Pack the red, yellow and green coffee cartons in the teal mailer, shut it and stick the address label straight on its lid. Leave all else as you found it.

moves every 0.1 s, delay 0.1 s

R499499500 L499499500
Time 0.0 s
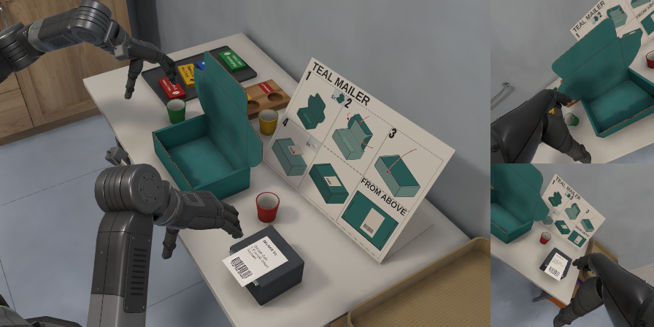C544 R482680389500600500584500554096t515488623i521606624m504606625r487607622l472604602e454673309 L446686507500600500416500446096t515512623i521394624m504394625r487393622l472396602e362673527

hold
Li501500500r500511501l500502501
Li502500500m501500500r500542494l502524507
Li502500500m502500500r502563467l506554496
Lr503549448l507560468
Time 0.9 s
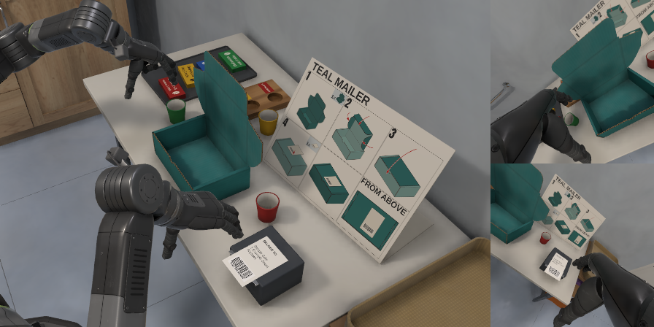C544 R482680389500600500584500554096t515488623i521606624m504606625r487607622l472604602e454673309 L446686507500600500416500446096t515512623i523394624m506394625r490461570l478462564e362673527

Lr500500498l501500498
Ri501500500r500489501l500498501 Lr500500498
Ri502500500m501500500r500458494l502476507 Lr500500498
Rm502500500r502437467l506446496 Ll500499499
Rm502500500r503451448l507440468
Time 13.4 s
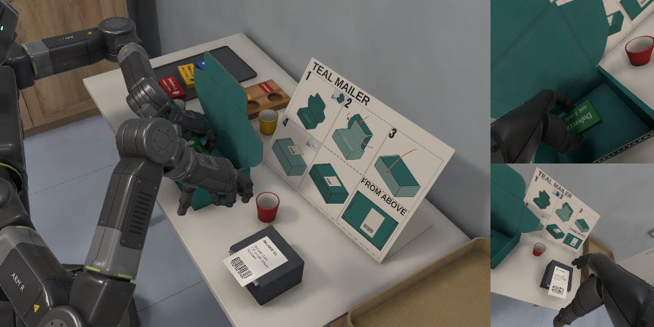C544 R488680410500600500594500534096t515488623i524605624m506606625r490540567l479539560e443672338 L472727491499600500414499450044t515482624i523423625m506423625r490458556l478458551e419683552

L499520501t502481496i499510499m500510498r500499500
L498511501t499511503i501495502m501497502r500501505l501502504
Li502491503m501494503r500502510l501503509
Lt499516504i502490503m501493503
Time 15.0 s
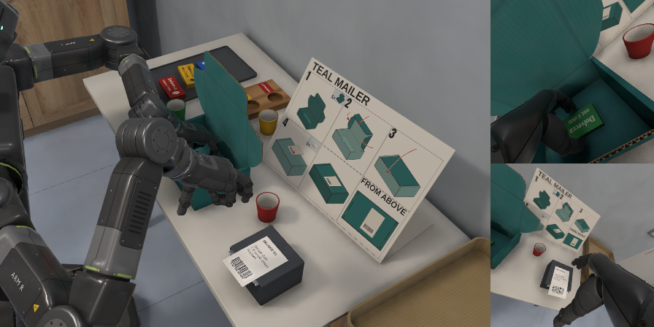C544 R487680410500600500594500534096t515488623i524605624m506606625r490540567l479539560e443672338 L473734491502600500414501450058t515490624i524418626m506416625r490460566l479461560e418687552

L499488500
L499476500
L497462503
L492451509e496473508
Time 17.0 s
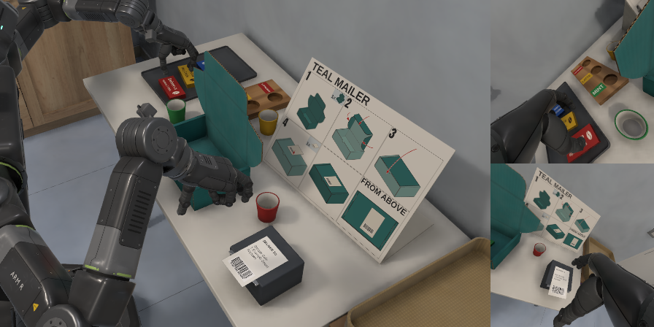C544 R487680410500600500594500534096t515488623i524605624m506606625r490540567l479539560e443672338 L456713570500600500407499463057t515489624i524417625m506417625r490460566l479461560e359678587

L512521550
L508534534501501499500
L504539518501501500500
L501537507
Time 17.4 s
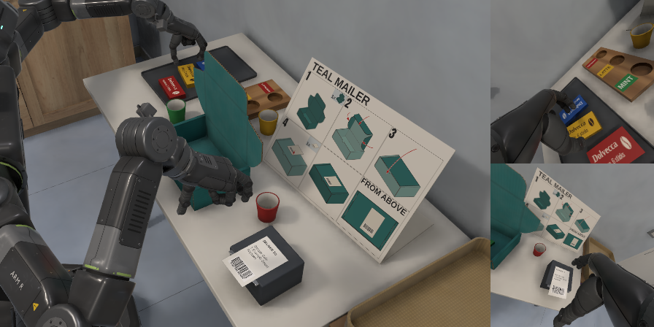C544 R487680410500600500594500534096t515488623i524605624m506606625r490540567l479539560e443672338 L460721590500600499406500465057t515489624i524417625m506417625r490460566l479461560e359681587

L500525501e500503500
Le499500500
L499502499
hold
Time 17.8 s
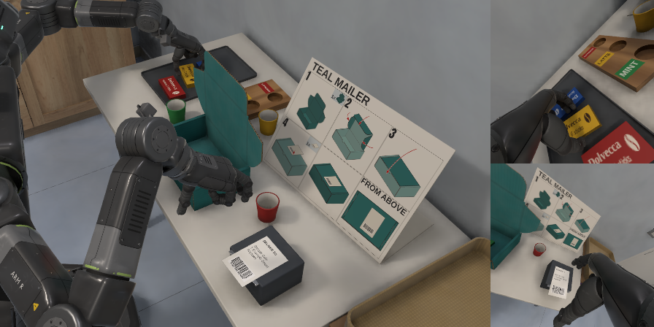C544 R487680410500600500594500534096t515488623i524605624m506606625r490540567l479539560e443672338 L461732592500600500406500466057t515489624i524417625m506417625r490460566l479461560e359683587

hold
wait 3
L500498499
hold
hold
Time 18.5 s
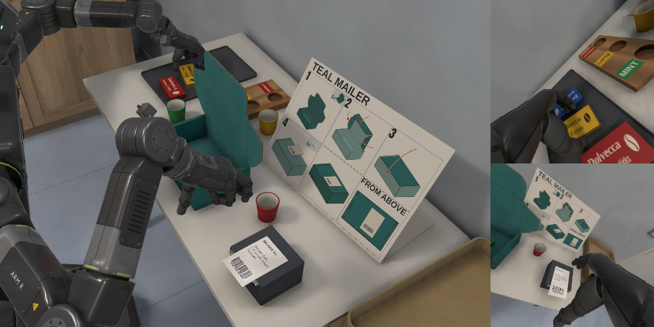C544 R487680410500600500594500534096t515488623i524605624m506606625r490540567l479539560e443672338 L461732592500600500406500466057t515489624i524417625m506417625r490460566l479461560e359683587

hold
L499506498
L500512498
L504511500
L508505503
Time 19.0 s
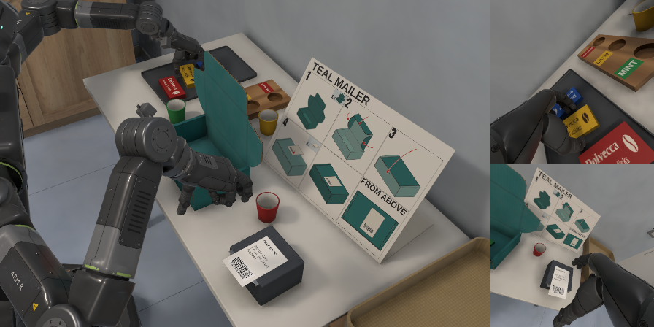C544 R487680410500600500594500534096t515488623i524605624m506606625r490540567l479539560e443672338 L461734591500600500406500466057t515489624i524417625m506417625r490460566l479461560e359684587

L502503501
L494505497
L492504497
L495501498
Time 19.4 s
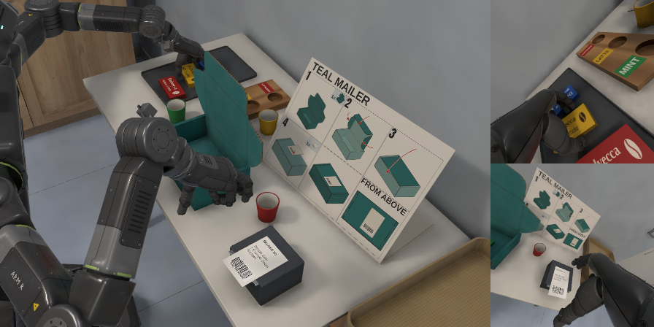C544 R487680410500600500594500534096t515488623i524605624m506606625r490540567l479539560e443672338 L461737591500600500406500466057t515489624i524417625m506418625r490460566l479461560e359685587

hold
hold
hold
Lt500494500i500505500m500505500
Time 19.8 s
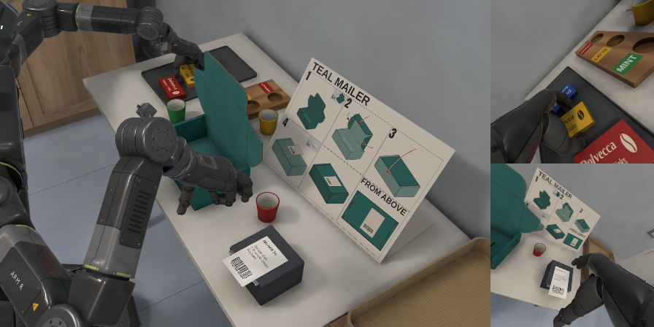C544 R487680410500600500594500534096t515488623i524605624m506606625r490540567l479539560e443672338 L461737591500600500406500466057t515489624i524417625m506418625r490460566l479461560e359685587

Lt500489500i500511500m500511500
Lt500495500i500502500m500502500
Lt501489498i499504499m500504499r500500498l500499498
Lt501481497i499507499m500506498r500500497l501500497
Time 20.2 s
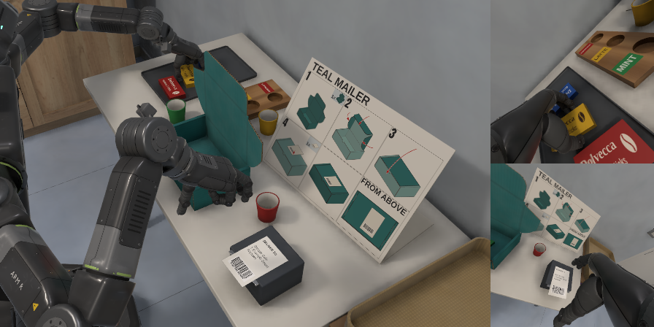C544 R487680410500600500594500534096t515488623i524605624m506606625r490540567l479539560e443672338 L461737591500600500406500466047t515485625i524422626m506422625r490460566l479461559e359685587

Lt501481497i499510499m500509498l501500497
L499491500t501481496i499512498m499511497r500500497l501499497
L499476500t501481496m499512497r500500497l501500498
L499458495l500500498
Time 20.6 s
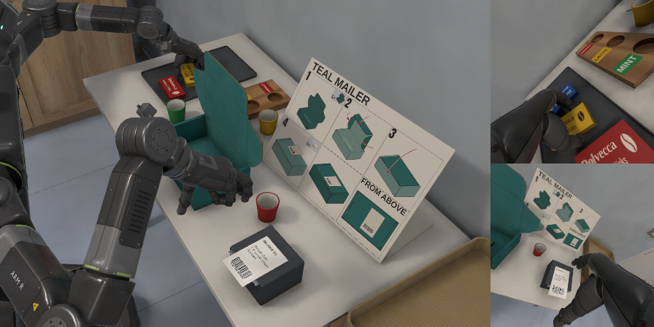C544 R487680410500600500594500534096t515488623i524605624m506606625r490540567l479539560e443672338 L461734591500600500406500466044t515482624i523423625m506423625r490460561l479460555e359684587

L497444488t501480496m500510498r500499497l500500498
L493446472500499500500
L488459454500498500500r500499497l500499498e498487501
L484479439500497500500e501491500
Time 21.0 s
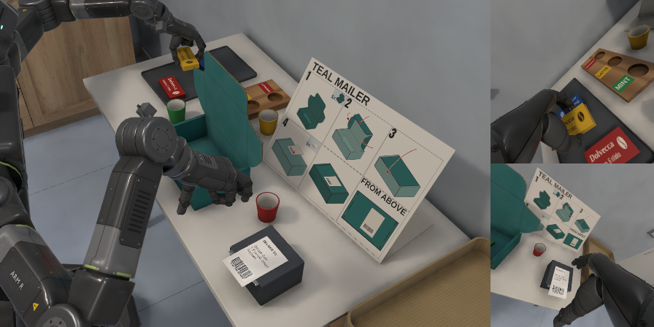C544 R487680410500600500594500534096t515488623i524605624m506606625r490540567l479539560e443672338 L459715582500600500406500465044t515482624i523423625m506423625r490459558l479460553e358679587

L483491432500497501500
L483497430500497501500r500499498l500499499
L483499431500497500500
L485500431500497500500
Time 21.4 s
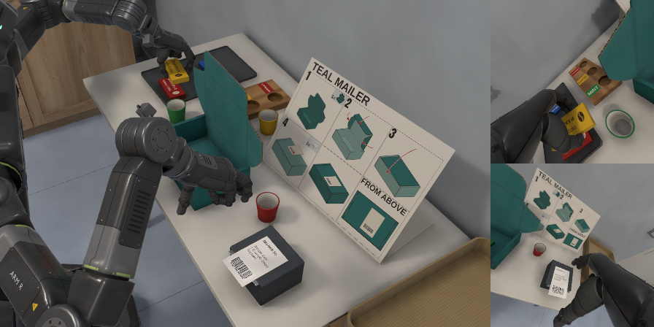C544 R487680410500600500594500534096t515488623i524605624m506606625r490540567l479539560e443672338 L453713556500600501408500460044t515482624i523423625m506423625r490458556l478459551e363678587

L489500429499497500500e543498490
L496499428499497501500e557496484
L505499429500497501500e567496476
L514499430500497501500e574498466
